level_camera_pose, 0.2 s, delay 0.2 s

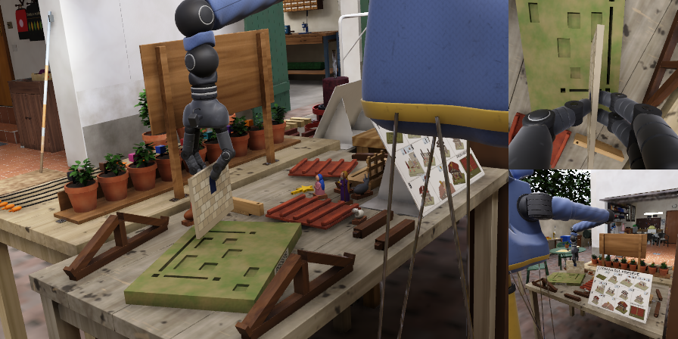R -139 361 1331, -4 100 1, -94 -4 34, 2, tips 0 -13 176, 15 12 178, -15 12 178. Base. Camera 554, -2 26 96, 100 9 0
R465590583496600501406496534002t500500500i500500500m500500500 B500500500

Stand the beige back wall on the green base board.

R447592563495600501405495530000t500517491i500486494m500486494
